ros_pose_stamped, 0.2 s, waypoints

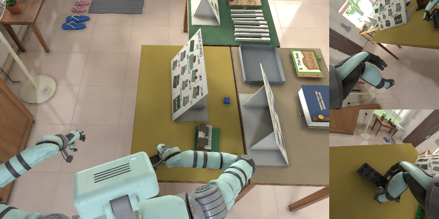R 381 -143 806, -7 8 -99, 99 12 -6, 18, tips 13 15 90, 14 56 91, 5 37 57. L 447 202 959, 0 0 -100, -82 57 0, 39, tips 12 -13 104, 18 -65 105, 3 -65 105. Base. Camera -76 -69 2014, 50 -10 -86, -20 -98 0
right_pose: {position: {x: 0.3807, y: -0.1434, z: 0.8061}, orientation: {x: -0.664, y: -0.746, z: -0.009, w: 0.054}}
right_gripper: {position: 0.0181}
right_thumb: {thumb_x: 0.0135, thumb_y: 0.0154, thumb_z: 0.0902}
right_index: {index_x: 0.0145, index_y: 0.0557, index_z: 0.0911}
right_middle: {middle_x: 0.0054, middle_y: 0.0367, middle_z: 0.0572}
left_pose: {position: {x: 0.4470, y: 0.2017, z: 0.9589}, orientation: {x: 0.461, y: -0.887, z: 0.002, w: 0.001}}
left_gripper: {position: 0.0387}
left_thumb: {thumb_x: 0.0124, thumb_y: -0.0135, thumb_z: 0.1041}
left_index: {index_x: 0.0178, index_y: -0.0646, index_z: 0.1050}
left_middle: {middle_x: 0.0032, middle_y: -0.0649, middle_z: 0.1051}
base: {forward: 0.0000, left: 0.0000, turn_left: 0.000}

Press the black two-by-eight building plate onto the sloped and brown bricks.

right_pose: {position: {x: 0.4047, y: -0.1600, z: 0.8271}, orientation: {x: -0.623, y: -0.780, z: -0.006, w: 0.062}}
right_gripper: {position: 0.0148}
right_thumb: {thumb_x: 0.0135, thumb_y: 0.0175, thumb_z: 0.0903}
right_index: {index_x: 0.0154, index_y: 0.0527, index_z: 0.0911}
right_middle: {middle_x: 0.0053, middle_y: 0.0367, middle_z: 0.0571}
left_pose: {position: {x: 0.4472, y: 0.2016, z: 0.9587}, orientation: {x: 0.461, y: -0.887, z: 0.001, w: 0.001}}
left_gripper: {position: 0.0392}
left_thumb: {thumb_x: 0.0126, thumb_y: -0.0132, thumb_z: 0.1041}
left_index: {index_x: 0.0178, index_y: -0.0651, index_z: 0.1050}
left_middle: {middle_x: 0.0032, middle_y: -0.0657, middle_z: 0.1054}
base: {forward: 0.0000, left: -0.0001, turn_left: 0.000}
